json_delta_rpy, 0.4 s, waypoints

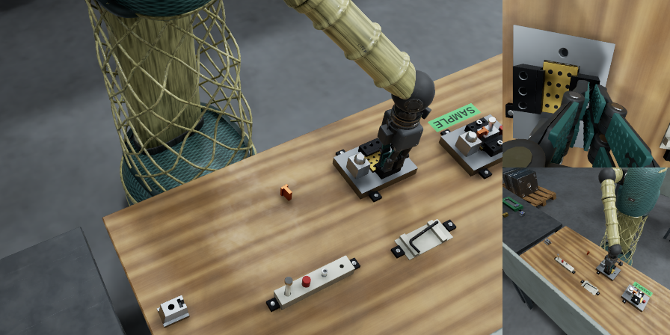R 839 91 67, 0 0 -100, 96 -29 0, 6. Base. Camera 1290 -682 1123, -48 38 -79, 62 79 0

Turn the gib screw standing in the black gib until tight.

{"arm": {"position": {"x": -1.2, "y": -0.2, "z": -1.0}, "rotation": {"roll": 0.0, "pitch": 0.0, "yaw": -15.5}, "grip": 0.00}, "base": {"forward": -0.1, "left": 0.0, "turn_left": 0.0}}
